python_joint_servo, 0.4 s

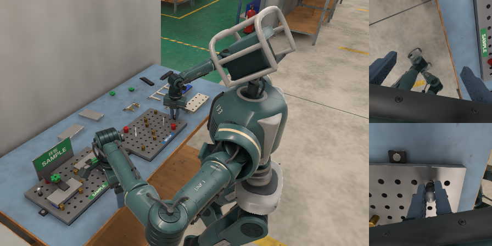R joints 85 66 -100 114 -98 77 -43, 398 -294 50, 0 0 -100, -100 -4 0, 15. L joints 116 77 -107 117 99 -95 86, 373 349 195, 0 0 -100, 72 -70 0, 110. Torso joints 388. Base. Camera -1 888 941, 22 -77 -60, -95 -31 5
right.servo_j([1.484, 1.145, -1.753, 1.992, -1.709, 1.351, -0.750])
right.gripper.move(0.015)
left.servo_j([2.017, 1.342, -1.865, 2.050, 1.727, -1.653, 1.497])
left.gripper.move(0.110)
torso.move(0.388)
base.move(0.000, 0.000, 0.000)

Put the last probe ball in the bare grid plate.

right.servo_j([1.466, 1.140, -1.759, 1.985, -1.726, 1.333, -0.748])
right.gripper.move(0.000)
